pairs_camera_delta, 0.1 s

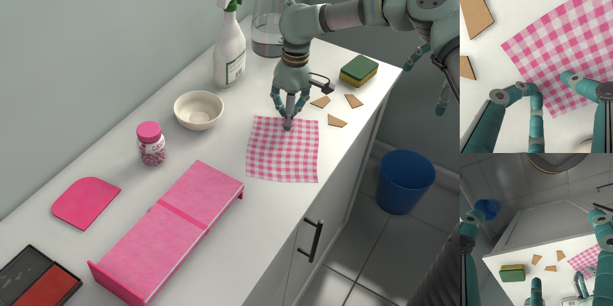R 439 -143 974, 0 68 73, -98 14 -13, 142, tips 0 -82 147, 71 41 147, -71 41 147. L 140 -96 1132, -1 71 70, -12 69 -71, 24, tips 0 45 146, 7 -3 146, -7 -4 146. Camera 1593, 0 -68 -74

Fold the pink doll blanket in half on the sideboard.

R: position x=+0 y=+0 z=+0 rotation rx=+0.0 ry=+0.0 rz=+0.1 | L: position x=-3 y=+7 z=+8 grip=-2 thumb thumb_x=+0 thumb_y=+0 thumb_z=+0 index index_x=-1 index_y=+0 index_z=+0 middle middle_x=+2 middle_y=+0 middle_z=-1
